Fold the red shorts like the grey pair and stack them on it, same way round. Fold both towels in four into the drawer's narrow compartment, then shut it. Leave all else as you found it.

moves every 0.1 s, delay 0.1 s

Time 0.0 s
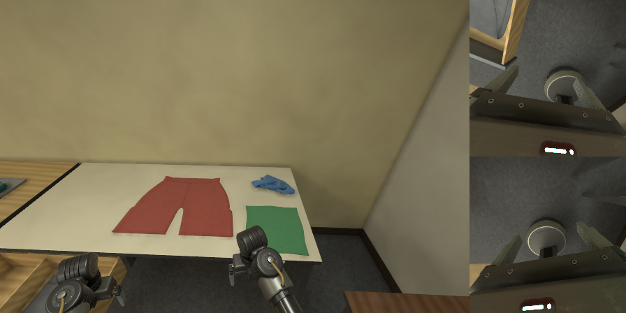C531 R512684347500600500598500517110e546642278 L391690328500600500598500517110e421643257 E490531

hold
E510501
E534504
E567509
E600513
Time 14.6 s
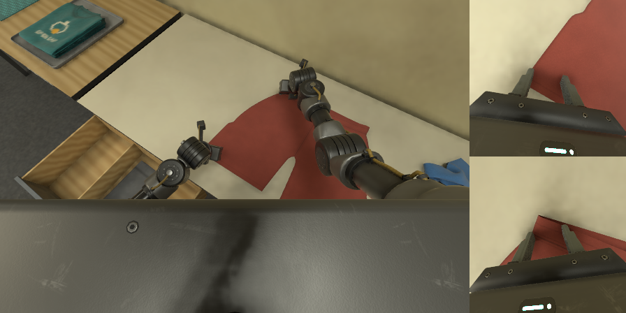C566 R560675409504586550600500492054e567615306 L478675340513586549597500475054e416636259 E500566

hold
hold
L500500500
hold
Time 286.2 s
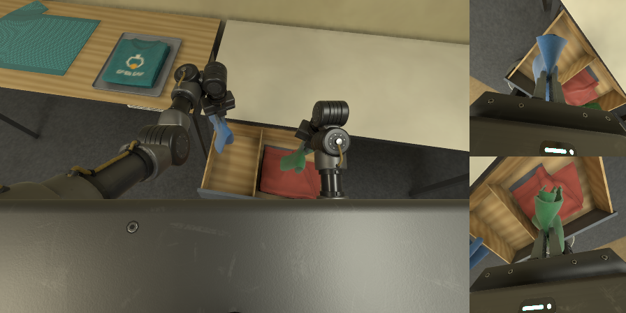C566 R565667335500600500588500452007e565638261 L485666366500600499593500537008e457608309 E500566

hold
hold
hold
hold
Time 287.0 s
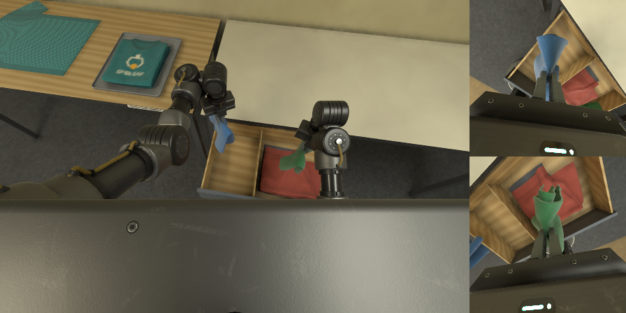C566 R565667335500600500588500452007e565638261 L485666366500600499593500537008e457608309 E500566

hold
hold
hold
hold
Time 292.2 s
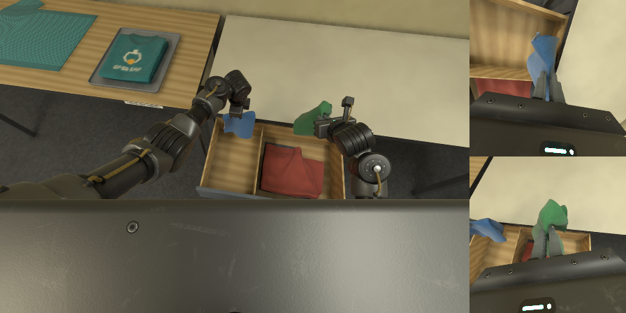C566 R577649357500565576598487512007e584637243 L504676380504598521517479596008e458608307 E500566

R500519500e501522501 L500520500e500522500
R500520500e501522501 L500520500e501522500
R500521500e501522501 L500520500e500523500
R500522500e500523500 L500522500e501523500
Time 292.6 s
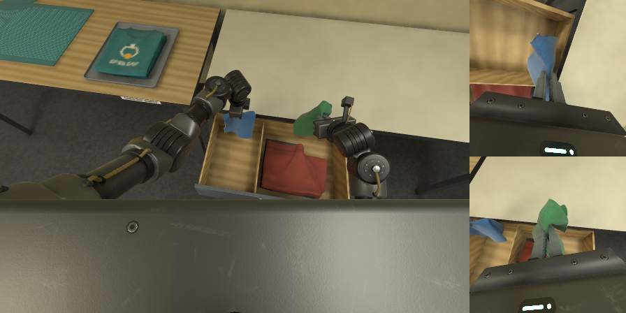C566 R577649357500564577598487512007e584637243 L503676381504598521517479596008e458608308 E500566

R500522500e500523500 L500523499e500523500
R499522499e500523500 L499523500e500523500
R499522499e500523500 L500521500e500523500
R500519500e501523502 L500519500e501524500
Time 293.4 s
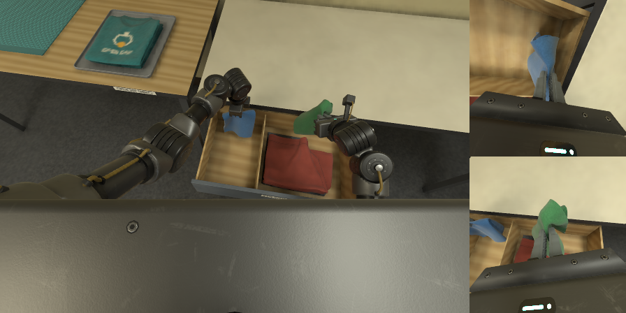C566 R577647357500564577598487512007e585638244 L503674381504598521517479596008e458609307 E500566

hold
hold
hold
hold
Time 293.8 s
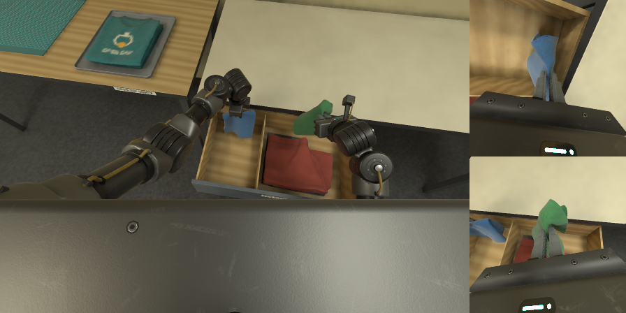C566 R577647357500564577598487512007e585638244 L504674380504598521517479596008e458609307 E500566

hold
hold
hold
hold
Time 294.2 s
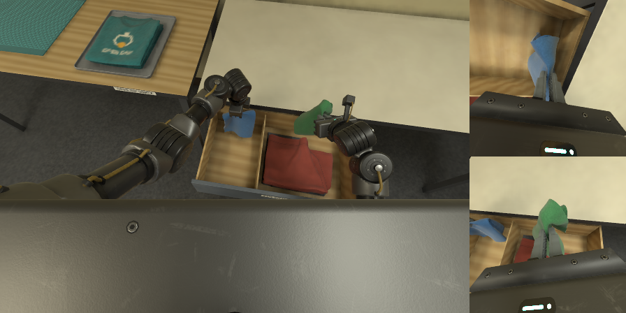C566 R577647357500564577598487512007e585638244 L504674381504598521517479596008e458609307 E500566

hold
hold
hold
hold
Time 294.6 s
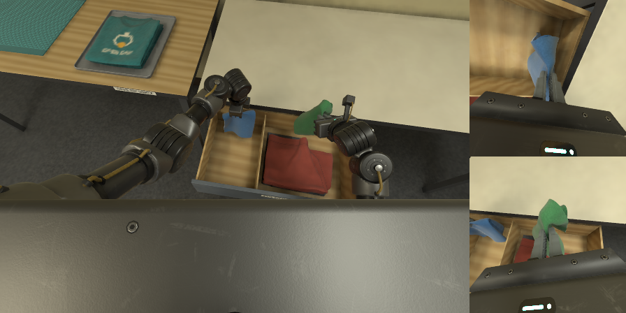C566 R577647357500564577598487512007e585638244 L504674380504598521517479596008e458609307 E500566

hold
hold
hold
hold
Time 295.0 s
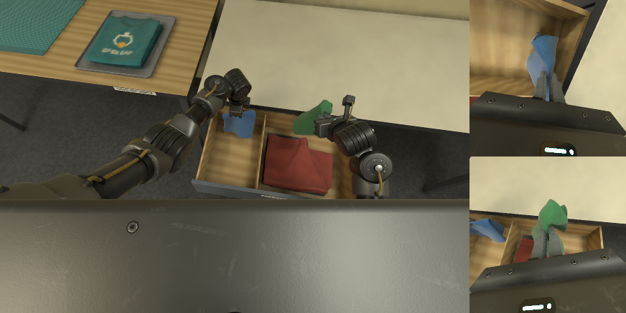C566 R577647357500564577598487512007e585638244 L504674380504598521517479596008e458609307 E500566

hold
hold
hold
hold
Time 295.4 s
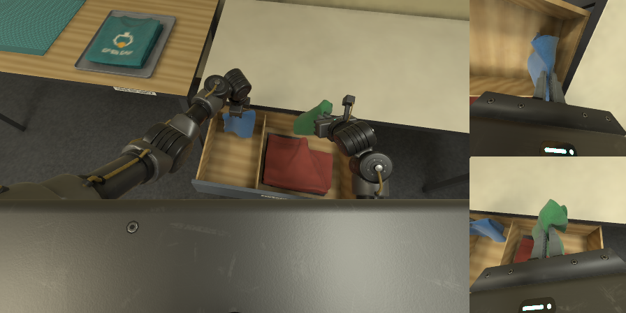C566 R577647357500564577598487512007e585638244 L504674380504598521517479596008e458609307 E500566

hold
hold
hold
hold
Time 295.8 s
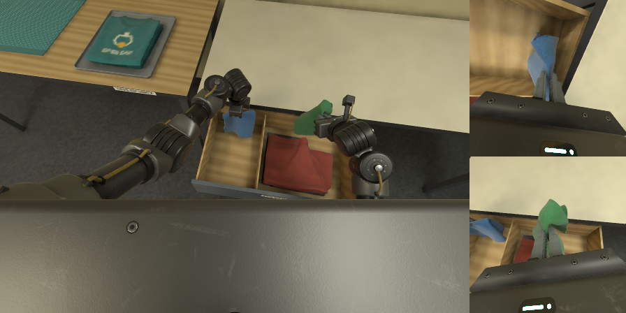C566 R577647357500564577598487512007e585638244 L504674380504598521517479596008e458609307 E500566

hold
hold
hold
hold
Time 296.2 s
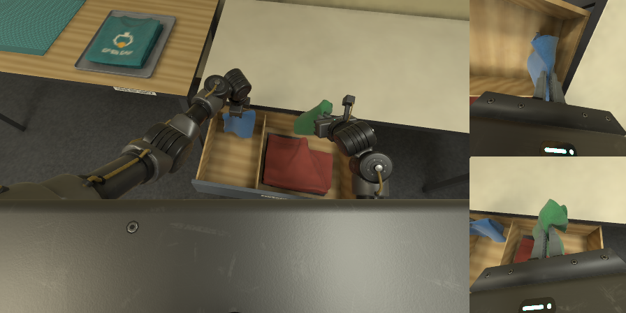C566 R577647357500564577598487512007e585638244 L504674380504598521517479596008e458609307 E500566

hold
hold
L500506500501499500500
L501512499502499500500
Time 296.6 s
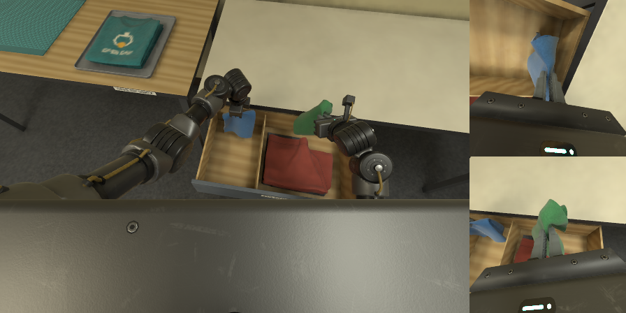C566 R577647357500564577598487512007e585638244 L504674381504598521517479596008e458609307 E500566

L501517497504500500500
L501517495505500499500
L500516493505500499500
L499514492505500499500
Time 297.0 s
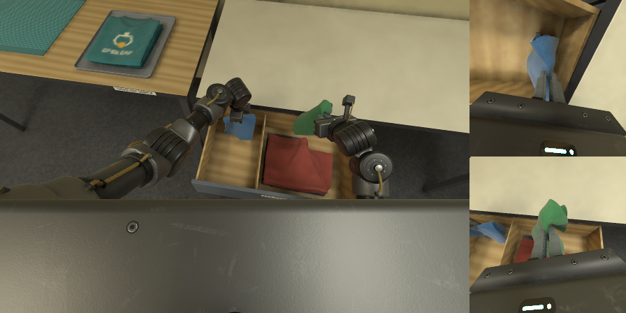C566 R577647357500564577598487512007e585638244 L504681379504597526516474595008e457611306 E500566

L498512489505500499500
L496512484506500499500
L495510479506500499500
L494510474506500499500
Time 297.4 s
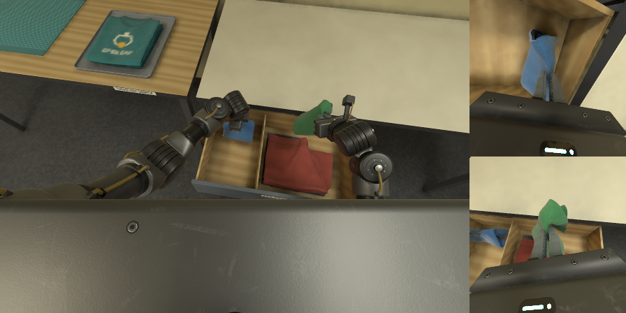C566 R577647357500564577598487512007e585638244 L503685374505594532516467593008e452618300 E500566

L494509473506500498500
L494510472506500498500
L493511473505500499500e474513482
L494513475504500500500e478510486
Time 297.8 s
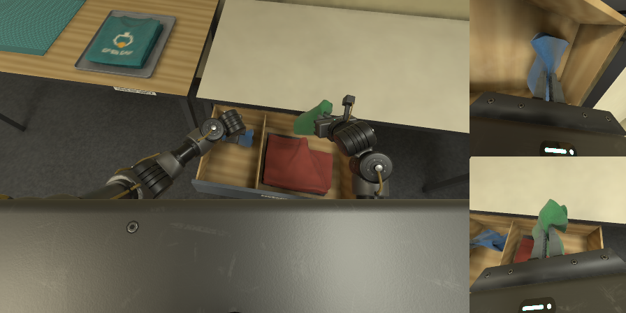C566 R577647357500564577598487512007e585638244 L501689364507592539516460590008e443626290 E500566

L493514477e482508488
L494515477e486507487
L494515478e488506488
L494516479e489505489
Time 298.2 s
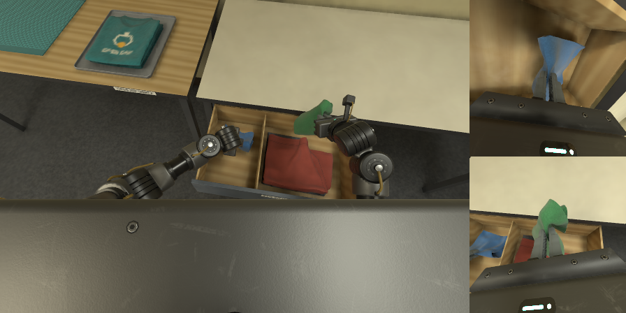C566 R577647357500564577598487512007e585638244 L498694355507591542516458589008e436629285 E500566

L494516479e489505489
L494515480e490504490
L495515480497500500500e495505489
L495514481494500501500
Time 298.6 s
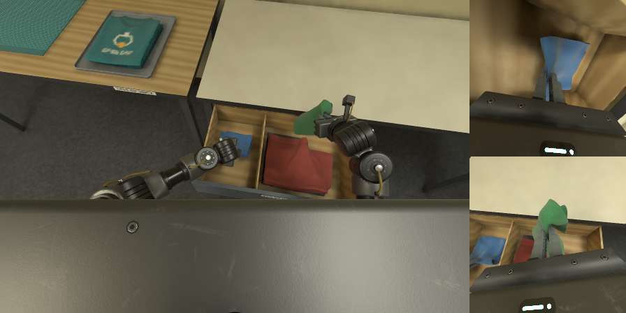C566 R577647357500564577598487512007e585638244 L496701347507591542516458589008e431631281 E500566

L496513482493500501500
L496513483493500501500
L496512484493500501500
L497511485493500501500
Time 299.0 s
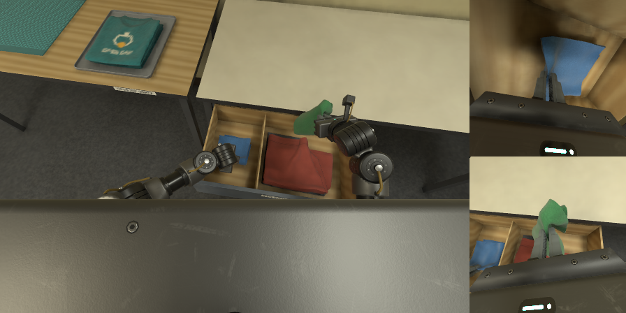C566 R577647357500564577598487512007e585638244 L494706340506594533516466593008e432633276 E500566

L497510486494500501500
L498509488495500501500
L498506492
L499502496498500501500
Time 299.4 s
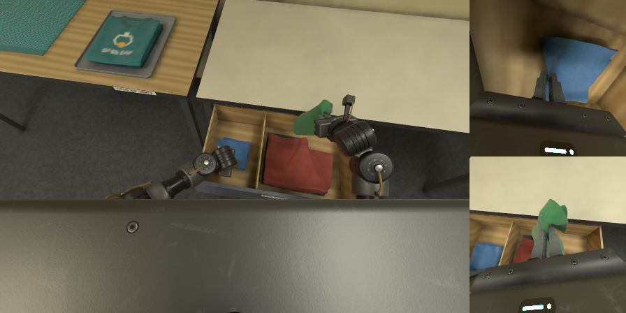C566 R577647357500564577598487512007e585638244 L494710335505596526516473595008e434634273 E500566

hold
L500500500
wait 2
L500502499499500500500
L500503498498500500500
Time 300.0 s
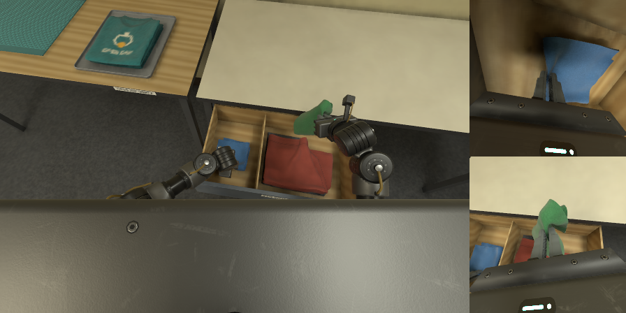C566 R577647357500564577598487512007e585638244 L493710334504597525517474595008e434634273 E500566

L499503497
L499503497498500500500
L499503497497500500500
L500503497496500501507
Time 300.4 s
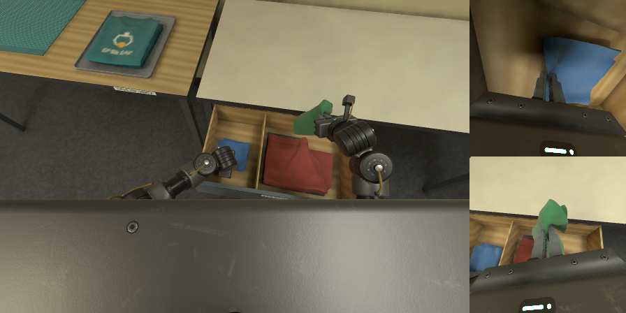C566 R577647357500564577598487512007e585638244 L493710334504597524517476596008e435635272 E500566

hold
L499503498498500500510
L499502499499499500505
L500500500500499500505
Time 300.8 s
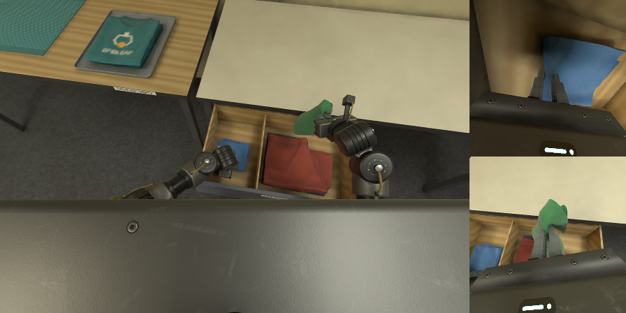C566 R577647357500564577598487512007e585638244 L493711333504598521517479596018e436635272 E500566

L500500500500500500500
hold
hold
L500500500500500500510
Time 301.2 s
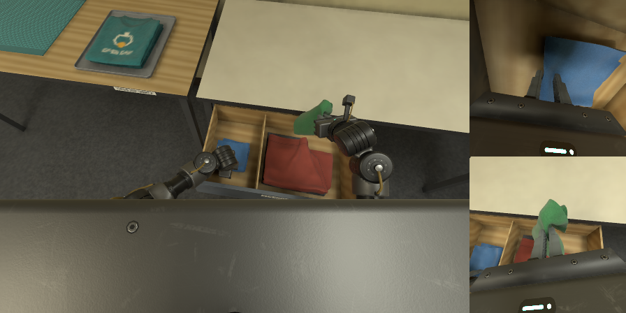C566 R577647357500564577598487512007e585638244 L493711333504598521516479596023e436635272 E500566

hold
L500499500500500500504
L500498499499500500500
L500497497498500500500
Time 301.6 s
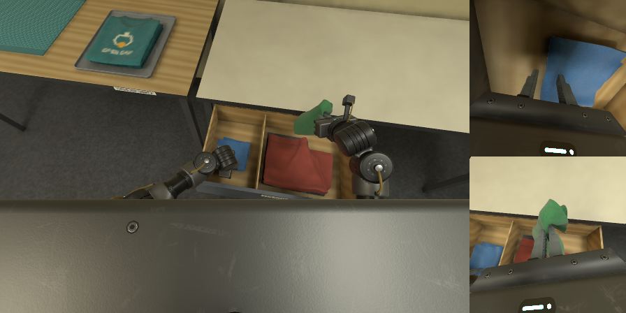C566 R577647357500564577598487512007e585638244 L493711333504598520516479596037e436635272 E500566

L500494495497500501500
L499491493497500501503
L499487493496500501500
L498485494
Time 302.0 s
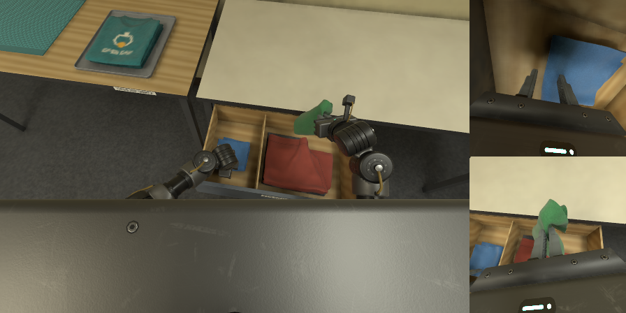C566 R577647357500564577598487512007e585638244 L493709331503598517516482597040e437635270 E500566

L499480497
L499477498501500500500
L500471501503500499500
L499467501503500499500
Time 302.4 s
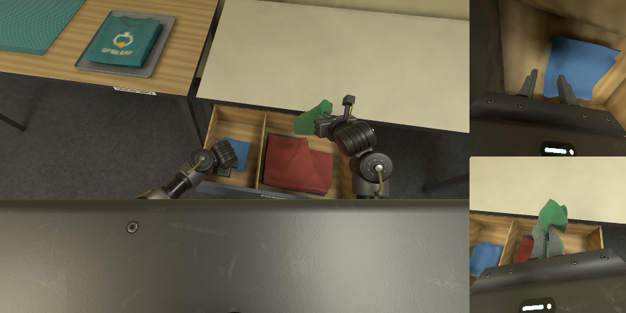C566 R577647357500564577598487512007e585638244 L492702329503599515517484597040e438636266 E500566

L498463501503500500500
L498462501504500500500
L498464501504500500500
L497467502503500500500
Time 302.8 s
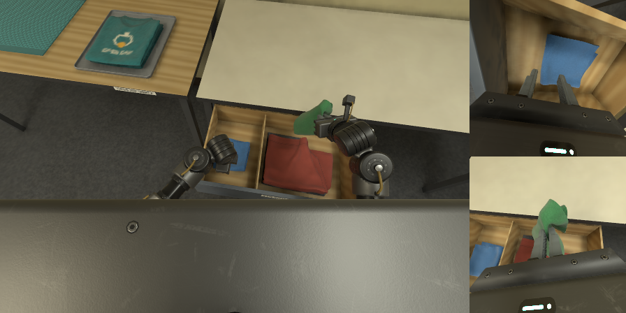C566 R577647357500564577598487512007e585638244 L492688330504598520516480597040e438637262 E500566

L497472502503502501500e508500497
L495477503503504502500
L491480504504506504500
L485482504503506505500
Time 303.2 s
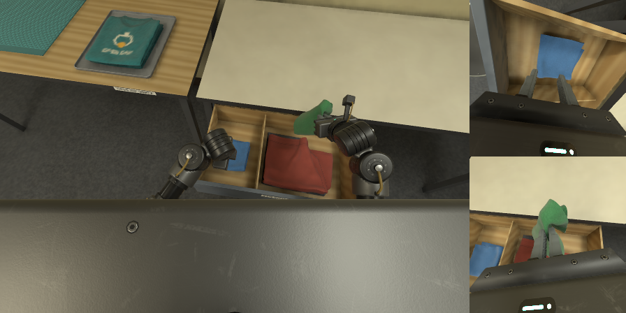C566 R577647357500564577598487512007e585638244 L491676331503597525519475595040e441638260 E500566

L479483505503507505500
L474483506503507505500
L470484507503507505500
L466484508503507505500
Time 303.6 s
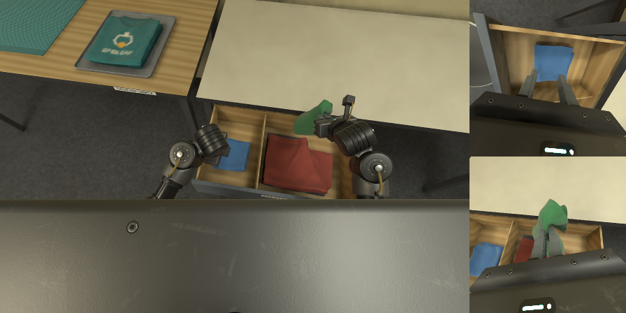C566 R577647357500564577598487512007e585638244 L483669332500596529529473592040e440638259 E500566

L463486509503507504500
L461487509503506504500
L459489509503506505500e497501492
L458490509503506505500e498501493
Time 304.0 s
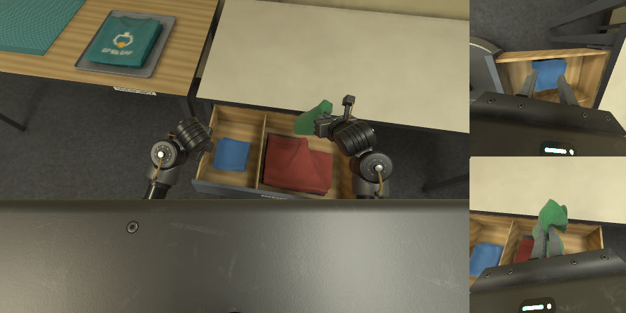C566 R577647357500564577598487512007e585638244 L469663336498595533539471587040e438639255 E500566

L457491510503506504500e499501494
L457492510503505504500e499501495
L458493510503505504500
L458494510503505504500
